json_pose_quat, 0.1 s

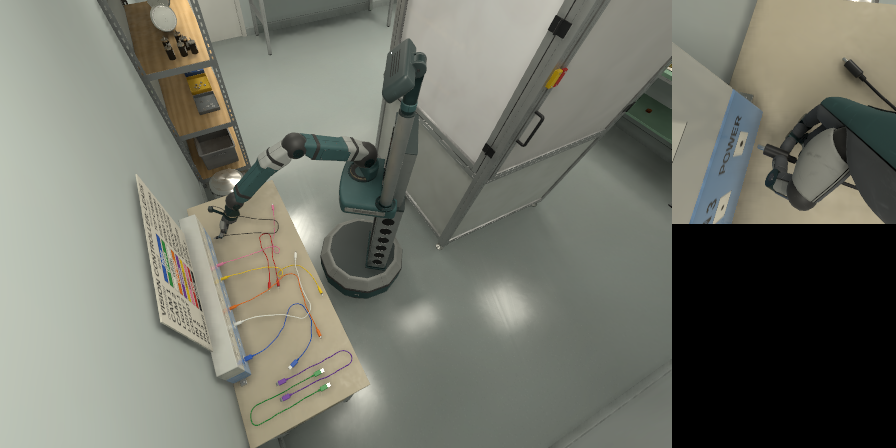R 664 384 43, 19 76 -62, 37 -64 -67, 0, tips 19 36 106, 18 59 108, 7 45 63. Base. Camera 32 1003 1283, 8 -53 -84, -99 -16 1
{"arm": {"position": [0.664, 0.384, 0.043], "rotation": [0.400, -0.891, -0.134, -0.165], "gripper": 0.000, "thumb": [0.019, 0.036, 0.106], "index": [0.018, 0.059, 0.108], "middle": [0.007, 0.045, 0.063]}, "base": [0.000, 0.000, 0.000]}

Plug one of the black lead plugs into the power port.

{"arm": {"rotation": [0.401, -0.891, -0.134, -0.166], "thumb": [0.019, 0.041, 0.104], "index": [0.019, 0.055, 0.106]}}
